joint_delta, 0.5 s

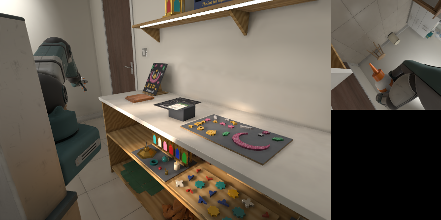R joints -30 64 55 -14 -102, 836 399 177, 99 -12 -9, 8 94 -32, 8, tips 16 31 124, 22 55 125, 5 55 124. Torso joints 615. Base. Camera -311 -374 379, 94 15 -32, 16 -99 -2

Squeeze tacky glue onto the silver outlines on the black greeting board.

R502498504498499492t502513497i498490497m500498499 B560494383
